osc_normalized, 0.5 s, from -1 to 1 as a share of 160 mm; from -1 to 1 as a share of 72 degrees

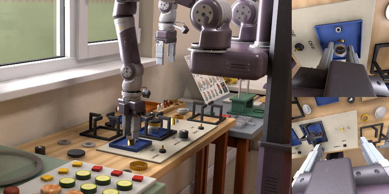R 377 -170 273, 0 0 -100, 0 -100 0, 94. L 335 175 53, -1 1 -100, 95 -31 -1, 34. Base. Camera -432 1540 514, 45 -87 -21, -88 -47 3

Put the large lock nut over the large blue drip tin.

[0.000, 0.000, 0.000, 0.000, 0.000, 0.000, -1.00, -0.003, 0.002, -0.118, 0.000, 0.000, 0.000, 1.00, 0.000, 0.000, 0.000]
